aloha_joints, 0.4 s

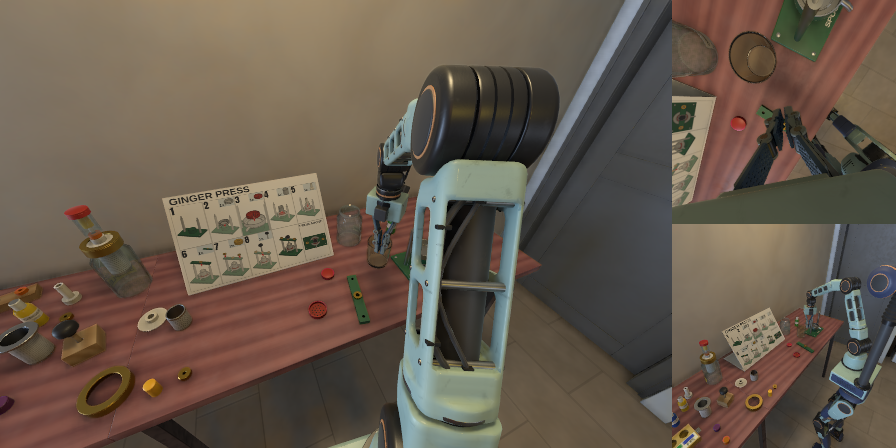R joints 20 24 4 98 -2 58 27, 500 -148 1081, 0 -1 -100, -68 -73 1, 6. Torso joints 424. Base. Camera 4 114 1575, 78 -19 -60, -24 -97 0
[0.351, 0.414, 0.064, 1.707, -0.039, 1.019, 0.475, 0.04, 0.424, 0.000, 0.000, 0.000]

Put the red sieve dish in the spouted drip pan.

[0.206, 0.361, 0.096, 1.921, -0.044, 0.860, 0.651, 0.06, 0.424, 0.000, 0.000, 0.000]
